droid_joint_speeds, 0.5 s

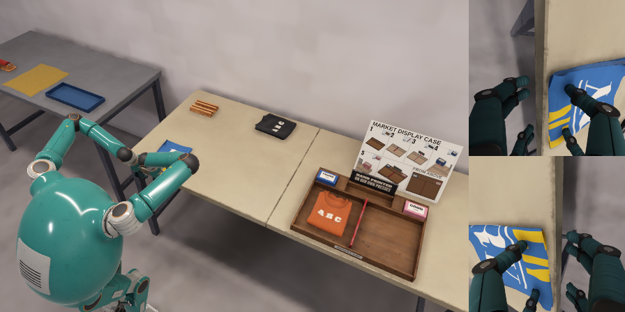R joints 121 44 -100 113 64 -69 -77, 514 -34 801, 42 0 -91, -91 -1 -42, 61, tips 0 -40 146, 12 38 147, -12 39 147. L joints 112 53 -94 121 -124 74 101, 504 80 800, 46 0 -89, 89 0 46, 55, tips 0 37 145, 12 -35 147, -12 -35 147. Torso joints 387. Base. Camera -364 -969 2176, 61 35 -71, 49 -87 -1

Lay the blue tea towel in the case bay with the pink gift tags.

[-0.01, -0.01, -0.03, 0.13, -0.21, -0.08, 0.20, 0.57, 0.000, 0.002, 0.000, 0.000, -0.005, 0.000, 0.000, -0.004, -0.001, -0.03, -0.01, -0.02, 0.11, -0.19, 0.08, 0.15, 0.63, 0.000, -0.005, -0.001, 0.000, 0.006, -0.001, 0.000, 0.007, -0.001, 0.000, 0.000, 0.000, 0.000]
